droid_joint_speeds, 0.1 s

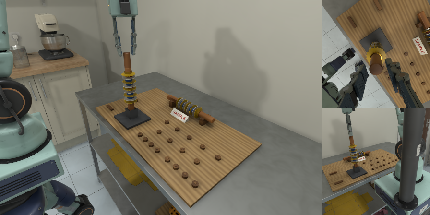R joints -14 8 2 94 0 78 124, 445 121 341, 0 0 -100, 96 -29 0, 40. Torso joints 394. Base. Camera 92 -548 510, 54 68 -50, 79 -62 1

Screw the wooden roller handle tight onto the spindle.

[-0.10, 0.12, 0.06, -0.46, -0.02, 0.34, 0.16, 0.42, 0.000, 0.000, 0.000, 0.00]
